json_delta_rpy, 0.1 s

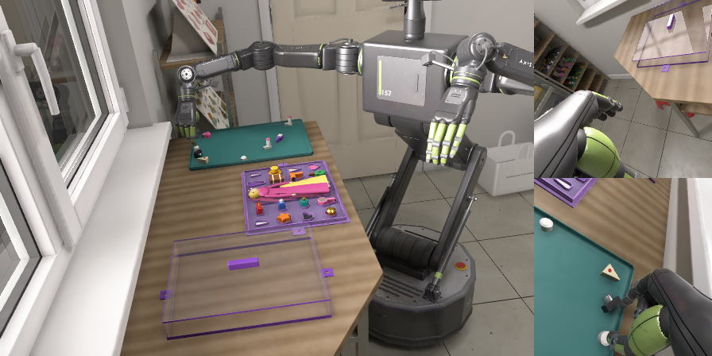R 454 -608 62, -11 -8 -99, 80 59 -14, 20, tips 15 23 124, 15 72 125, 6 43 74, -10 40 66, -22 39 59. L 454 287 242, 0 0 -100, -100 0 0, 96, tips 15 12 123, 21 -106 124, 4 -106 125, -13 -107 122, -28 -104 102. Base. Camera 1428 668 762, -62 -61 -49, -65 75 -11

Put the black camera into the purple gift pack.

{"right": {"position": {"x": -0.3, "y": 1.1, "z": -0.7}}}
